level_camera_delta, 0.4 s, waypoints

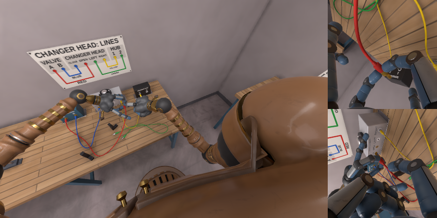R -213 601 451, -76 54 38, -10 48 -87, 0, tips 0 28 136, 30 0 179, 0 -24 91, -29 0 179. L -291 654 496, 64 71 31, -64 71 -31, 7, tips 0 12 162, 116 0 177, 1 -14 162, -118 0 177. Base. Camera 809, 0 81 58, 100 0 0

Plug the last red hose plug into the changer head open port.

R495500496500500502500t500507486i500500500m500501512r500500500 L500500500500500500493t500484487i501500499m500526478r500500500 B500500500
